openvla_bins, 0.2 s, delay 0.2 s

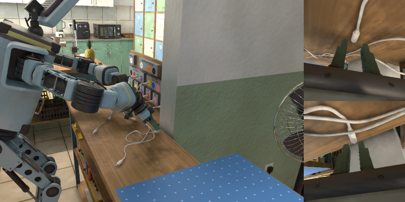R 24 128 1189, 59 73 35, -12 -35 93, 17. L -101 73 1328, 38 92 -10, 71 -22 67, 28. Base. Camera 568, 3 -94 -35

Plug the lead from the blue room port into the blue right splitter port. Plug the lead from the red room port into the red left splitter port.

123 130 128 128 128 128 40 128 129 128 128 128 128 64 128 128 128
